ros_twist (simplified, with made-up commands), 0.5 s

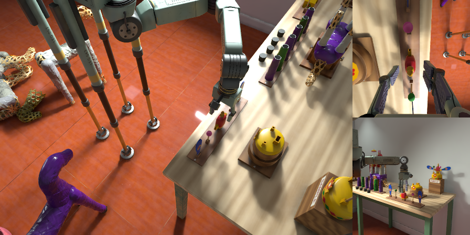R 670 -2 104, 0 0 -100, -100 4 0, 58. Base. Camera 854 -517 882, -34 43 -84, 81 59 -2

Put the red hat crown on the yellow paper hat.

twist: {linear: {x: 0.002, y: 0.001, z: -0.085}, angular: {x: 0.01, y: 0.00, z: 0.06}}
gripper: {position: 0.028}
cmd_vel: {linear: {x: 0.000, y: 0.000}, angular: {z: 0.000}}
